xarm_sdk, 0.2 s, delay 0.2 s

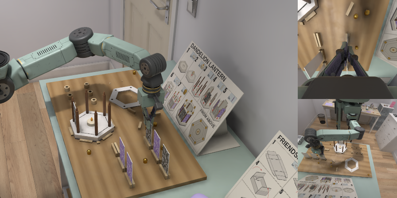R 630 -400 128, 0 0 -100, 95 -30 0, 1. Base. Camera -122 -1272 1054, 53 62 -58, 78 -62 5
arm.set_servo_cartesian([629.6, -400.4, 128.2, 179.8, -0.1, 72.6])
arm.set_gripper_position(8)
base.move(0.0, 0.0, 0.0)

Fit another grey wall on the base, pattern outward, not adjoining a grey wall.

arm.set_servo_cartesian([629.0, -399.8, 151.0, 179.9, -0.1, 73.1])
arm.set_gripper_position(0)
